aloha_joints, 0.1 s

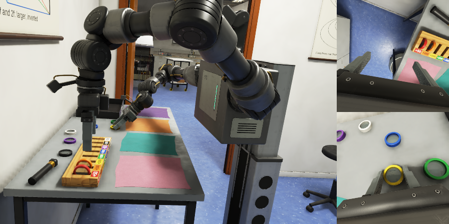R joints 78 76 -101 132 -33 -48 -62, 492 -385 18, 71 4 -71, 5 -100 0, 51. L joints 129 32 -128 90 -75 33 141, 560 326 213, 0 0 -100, 0 -100 0, 110. Torso joints 687. Base. Camera 499 1008 464, -19 -95 -25, -98 18 9
[2.258, 0.554, -2.240, 1.568, -1.311, 0.571, 2.464, 1.00, 1.357, 1.319, -1.766, 2.301, -0.581, -0.830, -1.085, 0.46, 0.687, 0.000, 0.000, 0.000]

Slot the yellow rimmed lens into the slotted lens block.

[2.259, 0.555, -2.240, 1.569, -1.310, 0.571, 2.464, 1.00, 1.418, 1.319, -1.747, 2.336, -0.704, -0.819, -0.982, 0.42, 0.687, 0.000, 0.000, 0.000]
